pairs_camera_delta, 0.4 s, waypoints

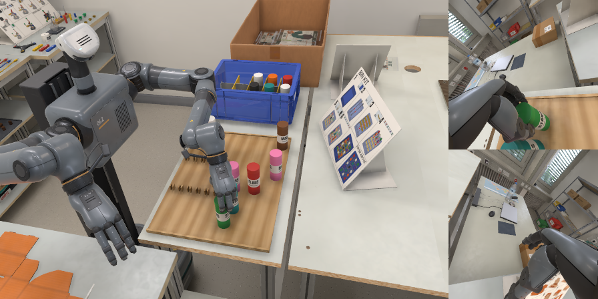R -249 196 848, 8 77 64, 63 46 -63, 96, tips 17 -13 122, 29 106 123, 6 107 125, -18 107 121. L -9 166 1182, 5 71 70, -36 -65 67, 40, tips 17 -17 124, 26 -74 125, 6 -73 125, -13 -40 66. Camera 1895, -8 -77 -63

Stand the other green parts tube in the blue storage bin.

R: position x=+0 y=+0 z=+0 rotation rx=-0.2 ry=-0.3 rz=+0.0 thumb thumb_x=+0 thumb_y=+0 thumb_z=+0 | L: position x=-2 y=-19 z=-16 grip=-17 thumb thumb_x=+1 thumb_y=-14 thumb_z=-2 index index_x=+0 index_y=+6 index_z=-1 middle middle_x=+0 middle_y=+6 middle_z=-2 ring ring_x=+0 ring_y=+0 ring_z=-5
